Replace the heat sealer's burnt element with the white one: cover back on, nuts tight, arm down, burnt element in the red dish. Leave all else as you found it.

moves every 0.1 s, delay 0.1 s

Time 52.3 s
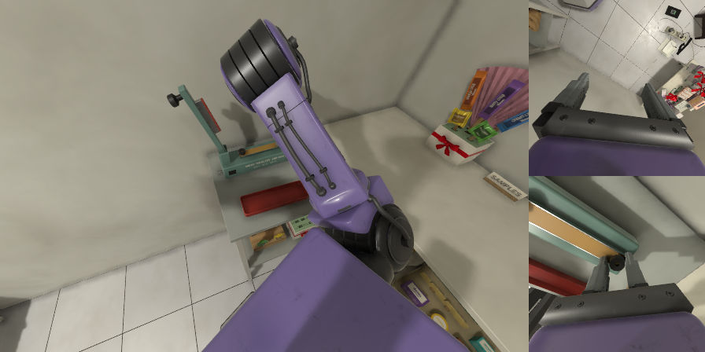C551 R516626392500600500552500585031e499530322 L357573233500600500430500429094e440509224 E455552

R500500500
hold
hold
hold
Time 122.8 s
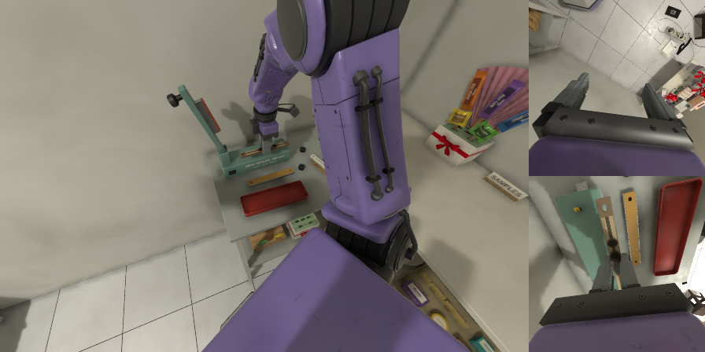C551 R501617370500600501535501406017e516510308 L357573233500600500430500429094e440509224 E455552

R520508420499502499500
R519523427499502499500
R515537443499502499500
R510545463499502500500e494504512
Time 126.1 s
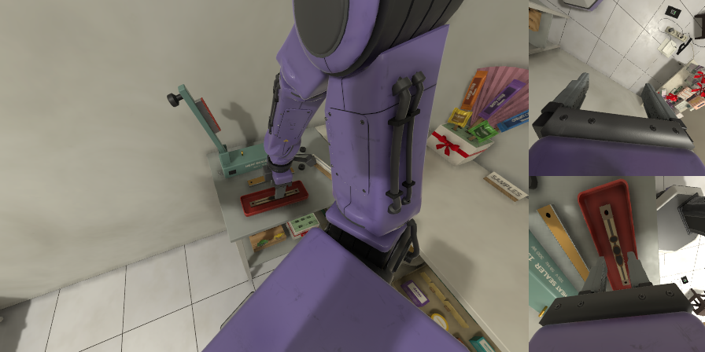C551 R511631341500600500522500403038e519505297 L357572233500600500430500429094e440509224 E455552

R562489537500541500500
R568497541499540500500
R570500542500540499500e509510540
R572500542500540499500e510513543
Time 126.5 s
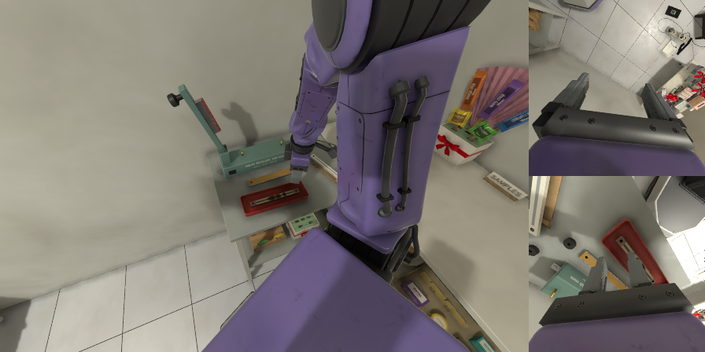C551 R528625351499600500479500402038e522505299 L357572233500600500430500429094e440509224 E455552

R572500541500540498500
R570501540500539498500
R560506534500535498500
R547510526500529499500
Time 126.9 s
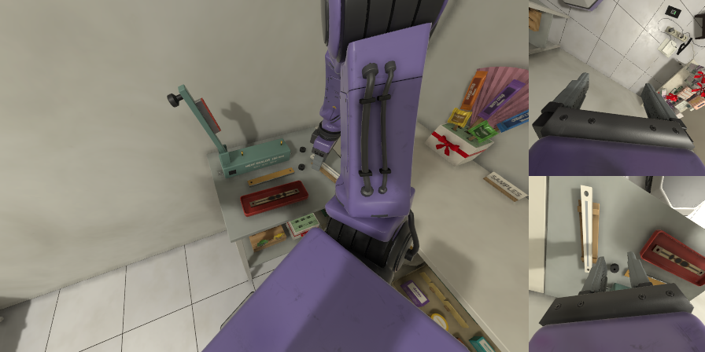C551 R550625364499600499441499420038e526509312 L357573233500600500430500429094e440509224 E455552

R529510516501519499500
R515506508
hold
hold
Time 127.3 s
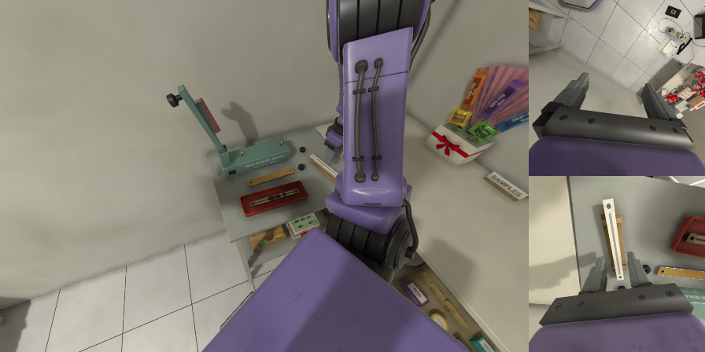C551 R561628371499600500422499437038e530513320 L357572233500600500430500429094e440509224 E455552

hold
hold
R500515499500501500500
R499528498500502500500
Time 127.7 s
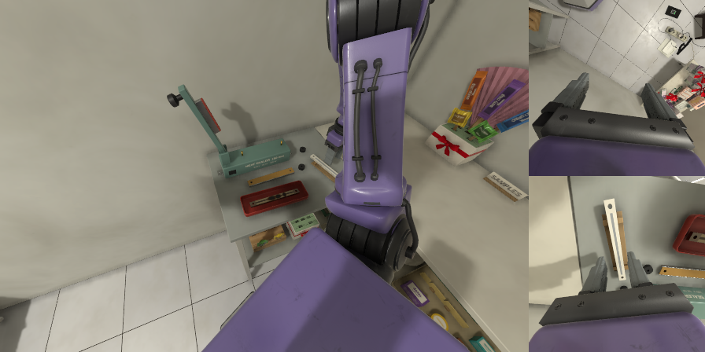C551 R562628371500600500422500438038e530513321 L357573233500600500430500429094e440509224 E455552

R499535497
R500532498e505515519
R500524499500501500500e504512515
R500516500
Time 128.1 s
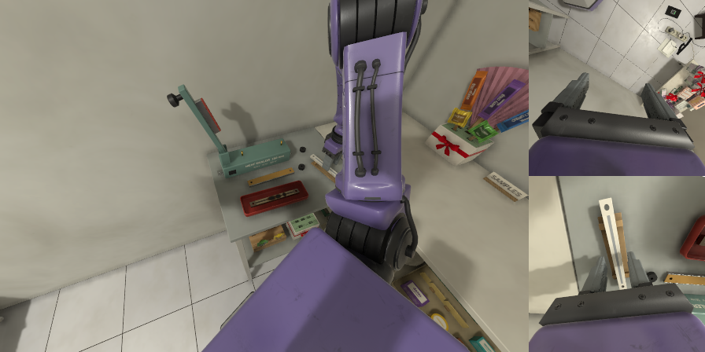C551 R561637370500600500421500439038e532517326 L357572233500600500430500429094e440509224 E455552

R500509500
hold
hold
hold
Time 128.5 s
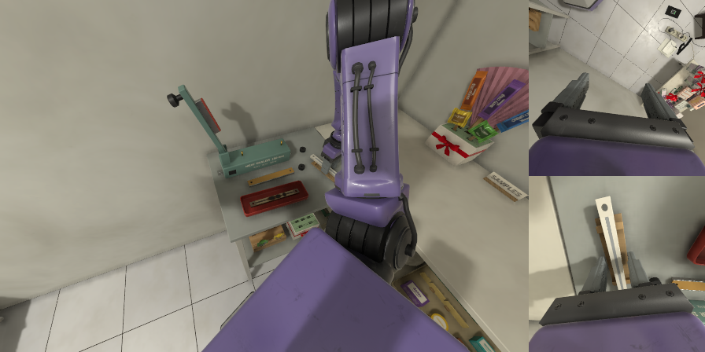C551 R562641370500600500420500440038e533519329 L357573233500600500430500429094e440509224 E455552

hold
R500500500500500500472
hold
hold
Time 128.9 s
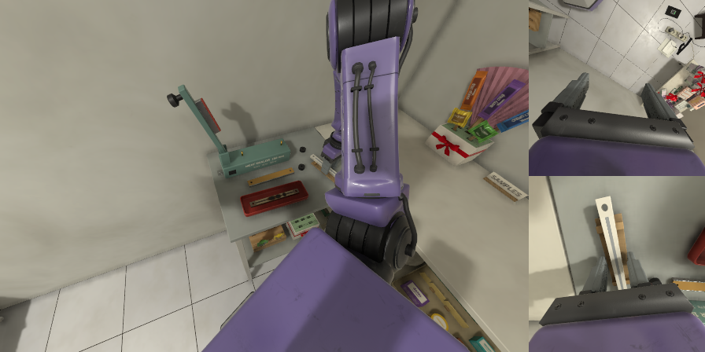C551 R562641371500600500420500440021e533519329 L357573233500600500430500429094e440509224 E455552

hold
R500499500
R500497500500500500492
R500493500
R500487499
R500479499500498500500
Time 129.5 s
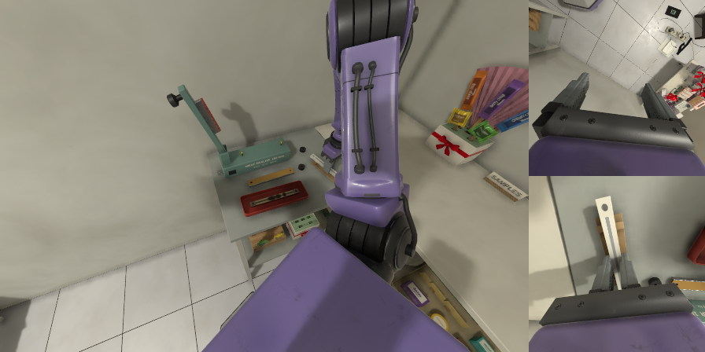C551 R561641370500600500420500440017e533519328 L357573233500600500430500429094e440509224 E455552

R499463500500491500500
R496449501500481500500
R483443504500471500500
R468446507500463500500e486480463
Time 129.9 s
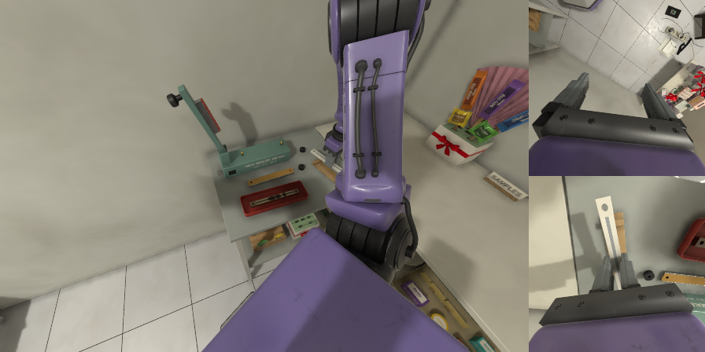C551 R561631371500600500425500434017e531514322 L357573233500600500430500429094e440509224 E455552

R449461511499461500500
R436478515499462500500
R427490517499464500500
R424497518500465500500
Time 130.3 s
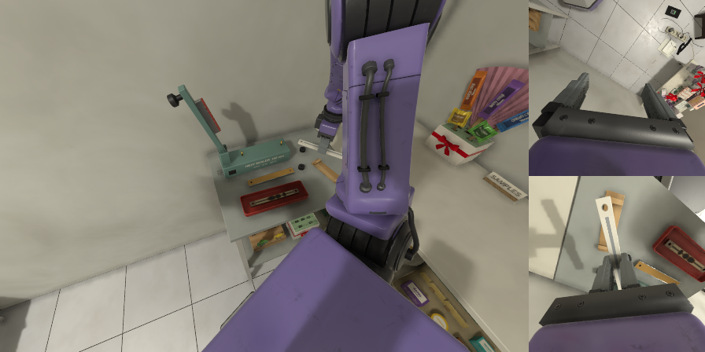C551 R548617374500600500457500410017e526509313 L357573234500600500430500429094e440509224 E455552

R422498518500466500500
R422499517500466501500e480509505
R421499517500466501500
R423500517500466501500
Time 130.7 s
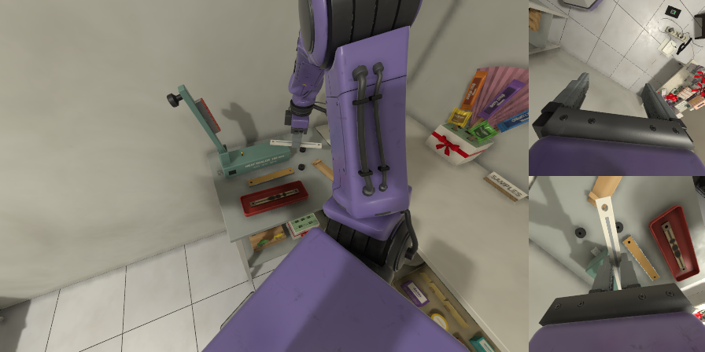C551 R524616379501600500493500400017e520511312 L357572233500600500430500429094e440509224 E455552

R432504516500469501500
R445508513500473501500
R464513509501482501500
R481516504501490501500
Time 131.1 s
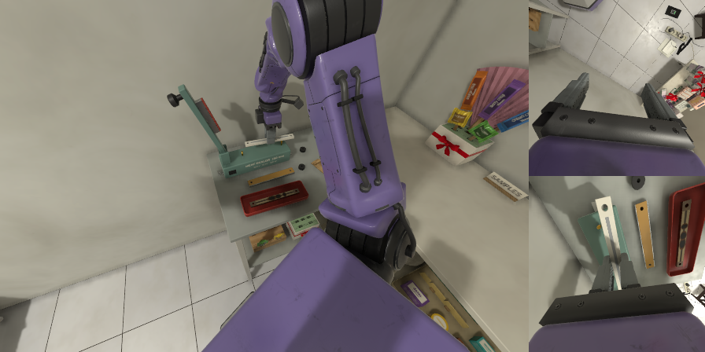C551 R503617384501600499528499404017e515515316 L357573233500600500430500429094e440509224 E455552

R493516501
R498512500
R500508500
hold
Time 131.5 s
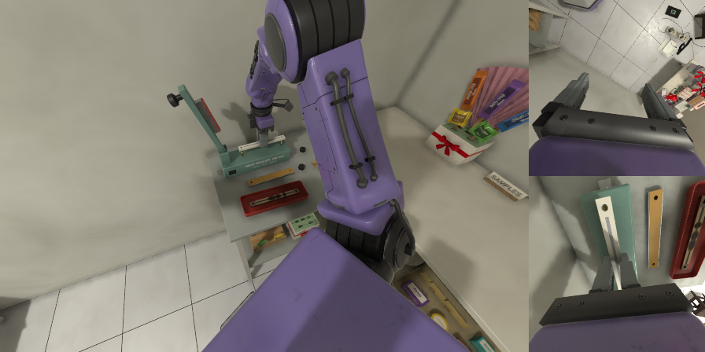C551 R498621385500600500536500407017e513517319 L357572233500600500430500429094e440509224 E455552

R500501500
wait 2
R500500500
R500502500500499500500
R500505500
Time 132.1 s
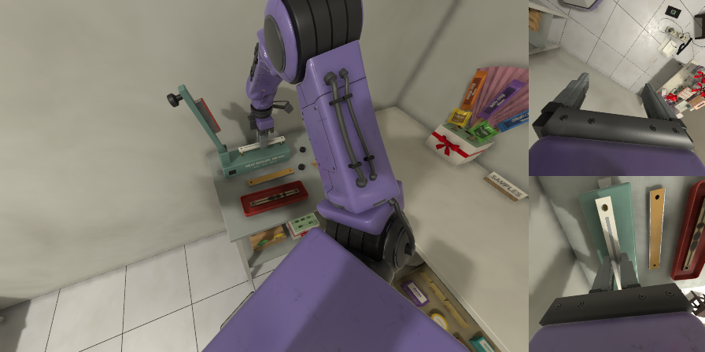C551 R498623385500600500536500407017e513518319 L357572233500600500430500429094e440509224 E455552

R500509500
R501513500
R501516500
R500516500e495508506
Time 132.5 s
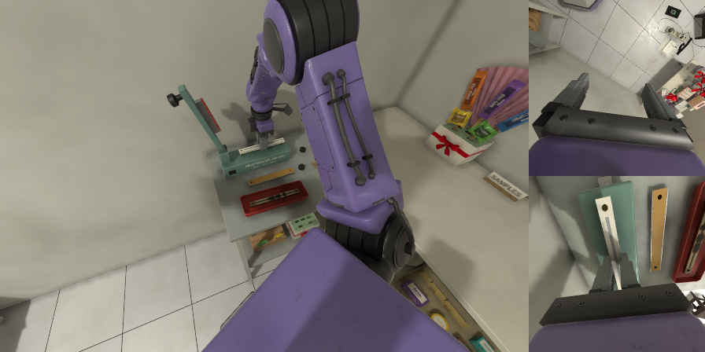C551 R498625385500600500537500407017e513519320 L357572233500600500430500429094e440509224 E455552

R500513500e495507505
R500508500e496505503
hold
hold
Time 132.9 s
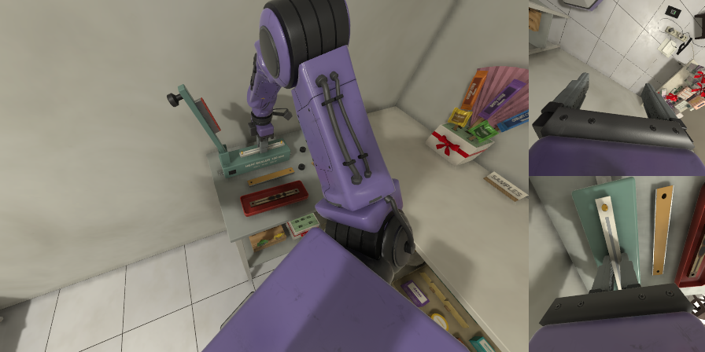C551 R498629385500600500537500407017e512521322 L357572233500600500430500429094e440509224 E455552

R500501500
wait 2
R500501500500500500531
R500499500
R500493500
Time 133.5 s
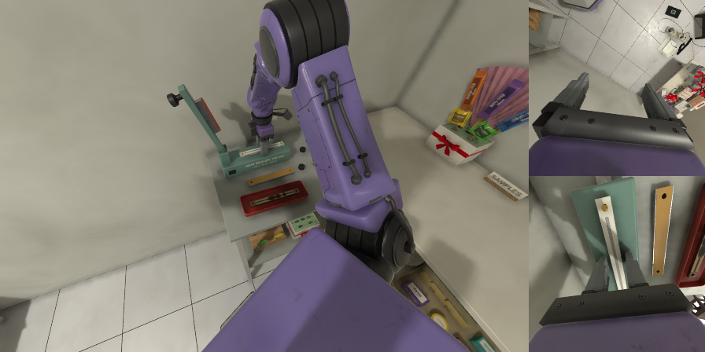C551 R498629385500600500537500407046e512521322 L357572233500600500430500429094e440509224 E455552

R500486500
R500480500
R501475497
R505472488
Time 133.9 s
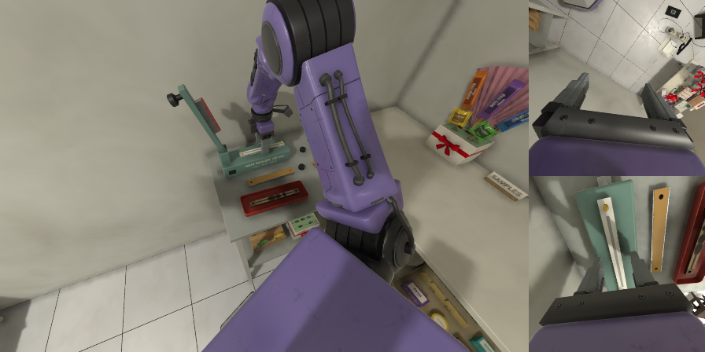C551 R498625385500600500537500407048e512519321 L357572233500600500430500429094e440509224 E455552

R510472475
R516480459e509474463
R520492447
R520513447
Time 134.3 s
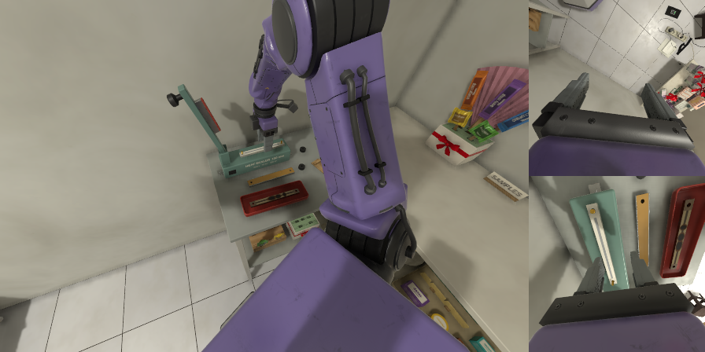C551 R501618377500600501537501407048e515513313 L357572233500600500430500429094e440509224 E455552

R517531455
R511540471
R506538484
R503527493
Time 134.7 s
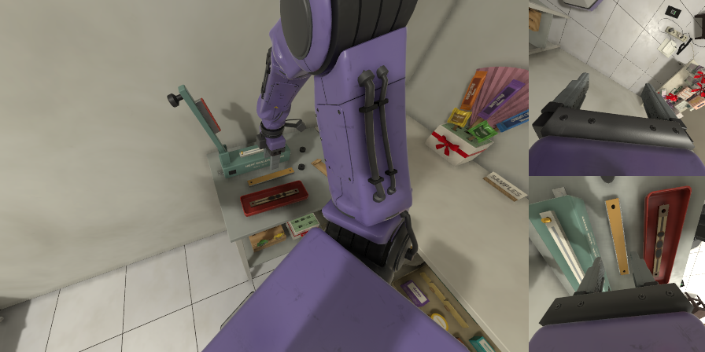C551 R506626364500600500537500407048e517509307 L357573234500600500430500429094e440509224 E455552

hold
hold
hold
hold
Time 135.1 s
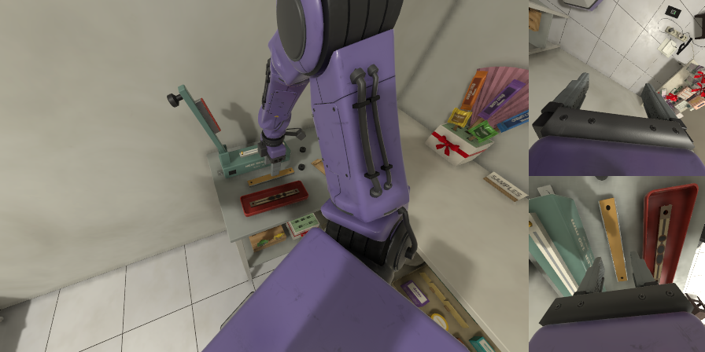C551 R506631363500600500537500407048e516511311 L357573233500600500430500429094e440509224 E455552

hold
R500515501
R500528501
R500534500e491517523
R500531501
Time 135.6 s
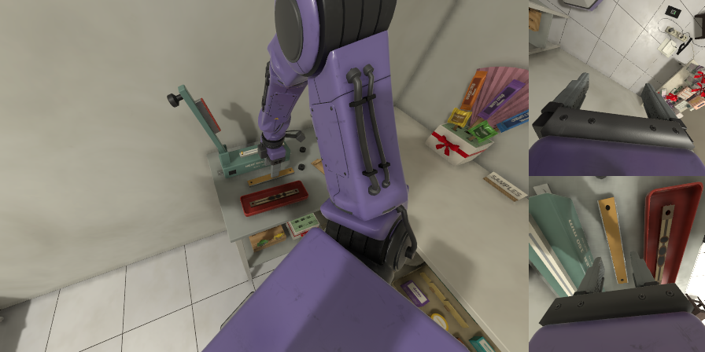C551 R506635363500600500537500407048e516513313 L357573234500600500430500429094e440509224 E455552

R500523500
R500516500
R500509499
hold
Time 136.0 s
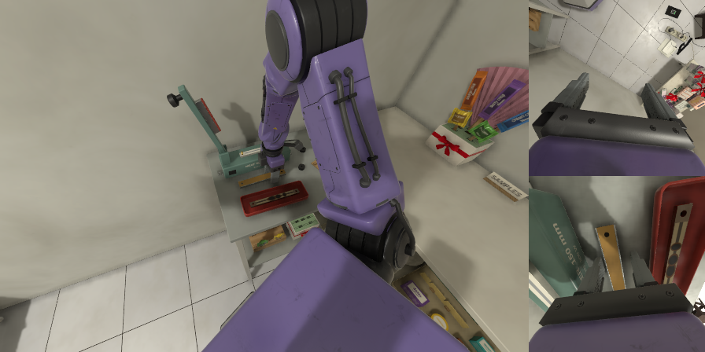C551 R506643363500600500537500407048e514517319 L357573233500600500430500429094e440509224 E455552

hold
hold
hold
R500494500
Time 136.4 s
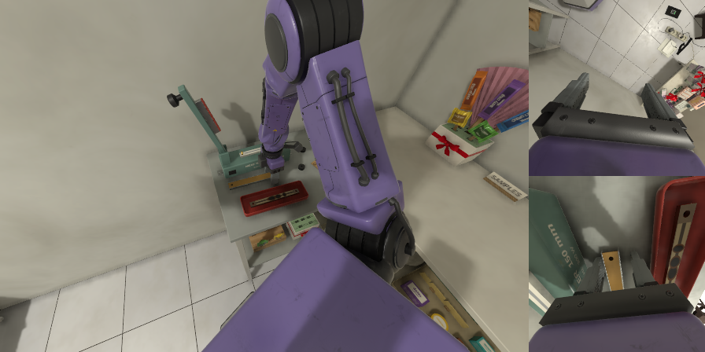C551 R506644363500600500537500407048e513518319 L357573233500600500430500429094e440509224 E455552

R500488500
R500480500
R500473500
R500458500500501500500
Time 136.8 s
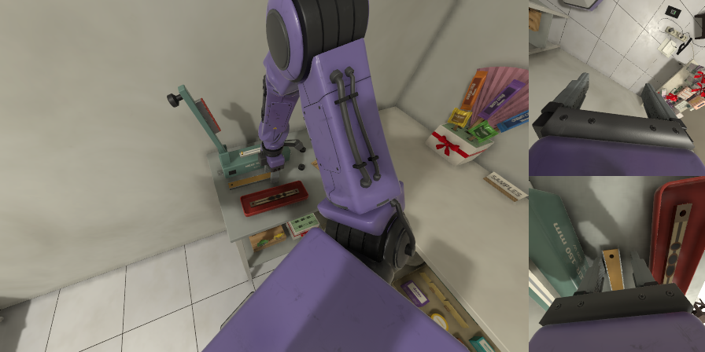C551 R506642363500600500537500407048e514516317 L357573233500600500430500429094e440509224 E455552

R498443499
R483439496500502500500e501479454
R466446493500502500500e491487457
R453478490499503500500
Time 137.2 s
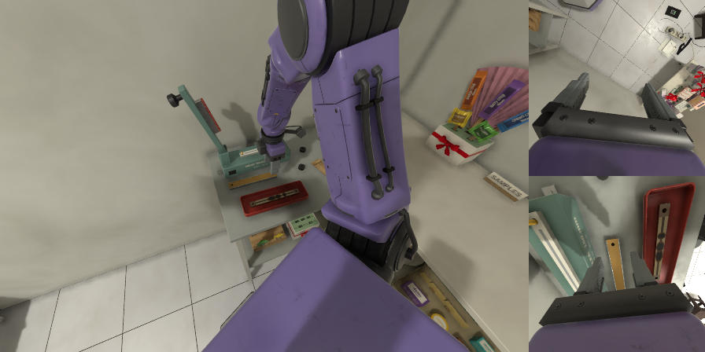C551 R505626363500600501536501407048e516510307 L357573233500600500430500429094e440509224 E455552

R450511490
R463536492499502500500
R479544496
R492534498500501500500
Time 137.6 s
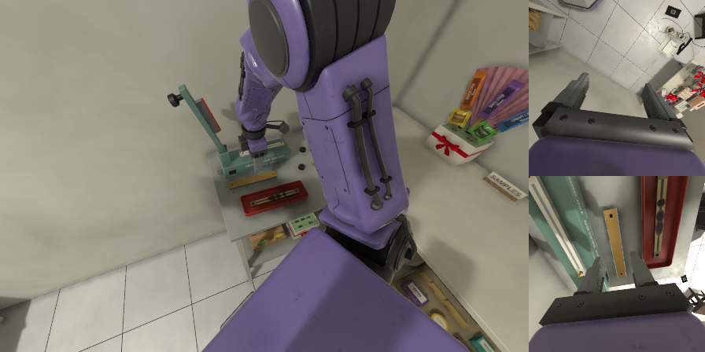C551 R491624360500600500533500406048e510511303 L357573234500600500430500429094e440509224 E455552

hold
hold
hold
R500501500
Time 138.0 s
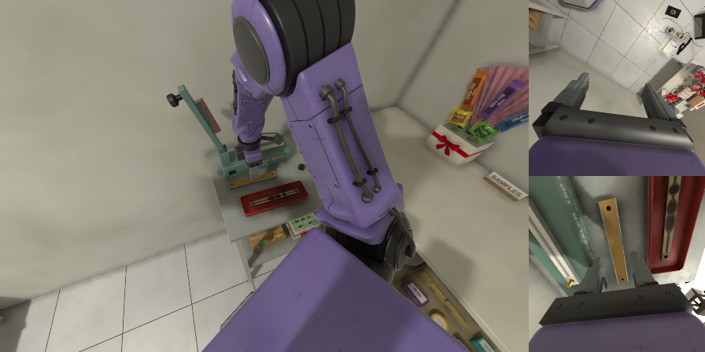C551 R489632359500600500533500405048e506514307 L357572233500600500430500429094e440509224 E455552

hold
R500502500
R500512500
R500522499
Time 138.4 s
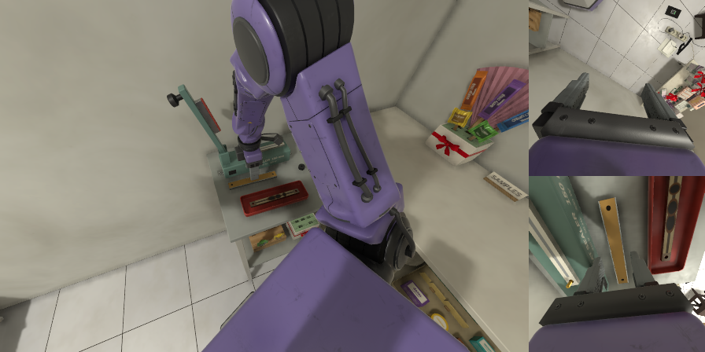C551 R489633359500600500533500405048e506515307 L357572233500600500430500429094e440509224 E455552

R500528500
R500528500e491514515
R500522500
R500516500
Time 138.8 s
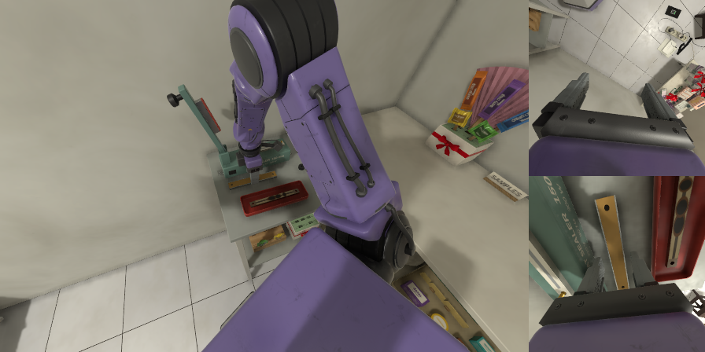C551 R489640359500600500533500405048e504518311 L357572233500600500430500429094e440509224 E455552

hold
hold
hold
hold
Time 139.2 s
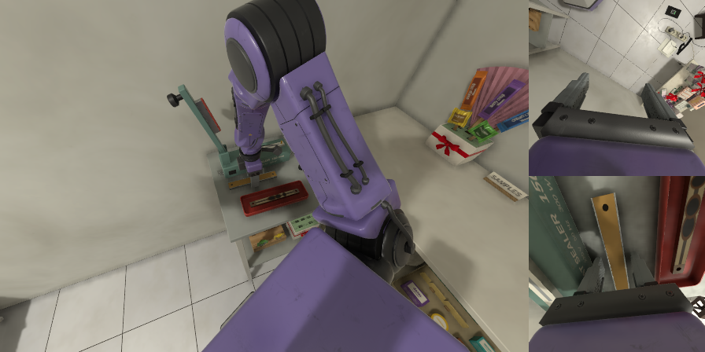C551 R489644360500600500533500405048e503520314 L357572233500600500430500429094e440509224 E455552

hold
R500500499500500500472
hold
hold
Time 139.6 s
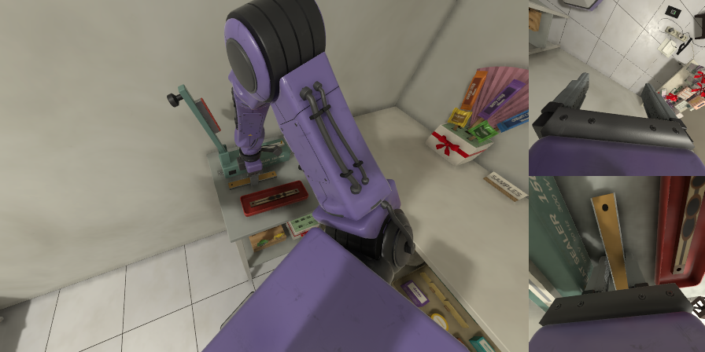C551 R489644359500600500533500405028e503520314 L357572233500600500430500429094e440509224 E455552

R500500500
R500498500
R500496500500500500492
R500490500
R500484500
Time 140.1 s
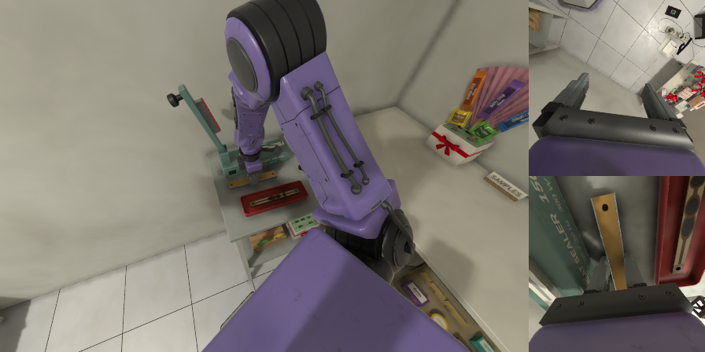C551 R489644359500600500533500405028e503520313 L357572233500600500430500429094e440509224 E455552

R500470500
R500451500
R505438505500499500500e518475467
R514434512500498500500e522476471
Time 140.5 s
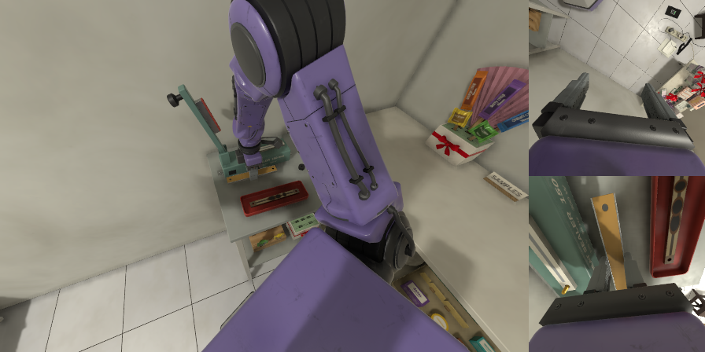C551 R489633359500600500533500406028e505516308 L357573233500600500430500429094e440509224 E455552

R521445529e522486491
R525464550499498500500e518499518
R522484563499498500500
R516499565500498500500
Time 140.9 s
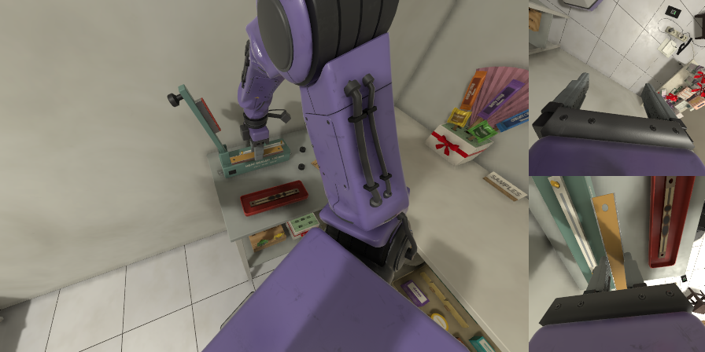C551 R495617370500600500535500406028e512510305 L357572234500600500430500429094e440509225 E455552

R510508552
R505514532
R502515515
R500514505
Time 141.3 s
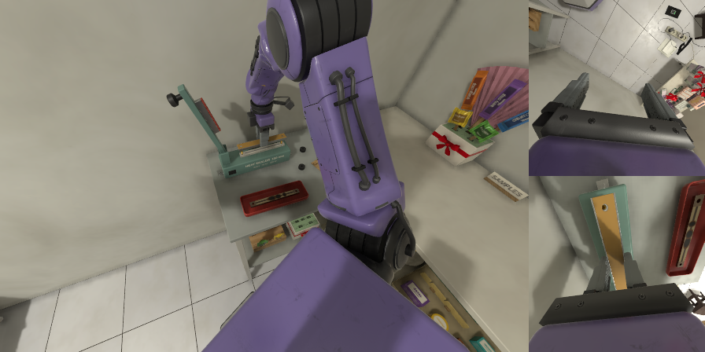C551 R498619384500600499536500407028e514516316 L357572233500600500430500429094e440509224 E455552

R499510501
hold
hold
hold
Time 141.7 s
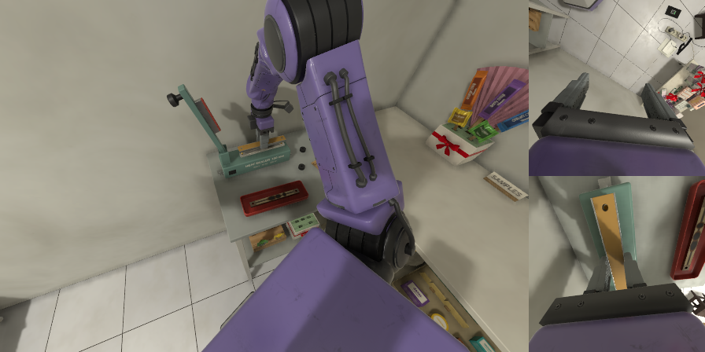C551 R498622385500600500536500407028e513518319 L357572233500600500430500429094e440509224 E455552

hold
R500500500
R500502500500499500500
R501505500
R501509500
R501512500
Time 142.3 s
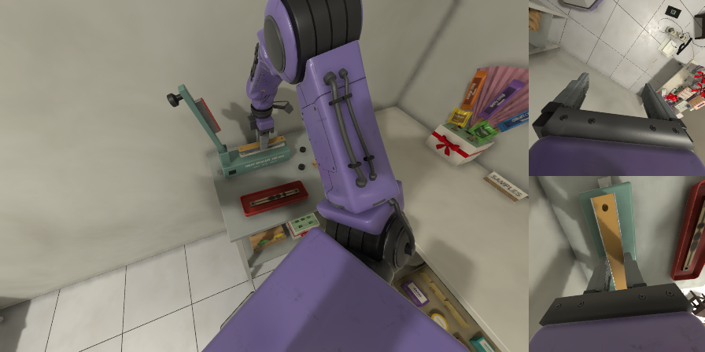C551 R498623385500600500537500407028e513518319 L357572233500600500430500429094e440509224 E455552

R500513500
R500513500
R500512500
hold
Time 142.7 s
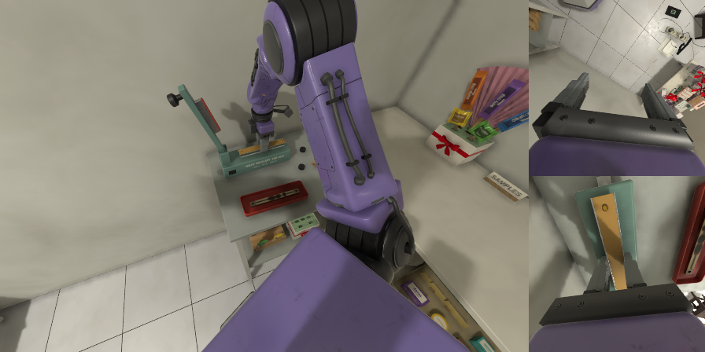C551 R498627385500600500537500407028e513519321 L357572233500600500430500429094e440509224 E455552

hold
hold
hold
R500500500500500500518
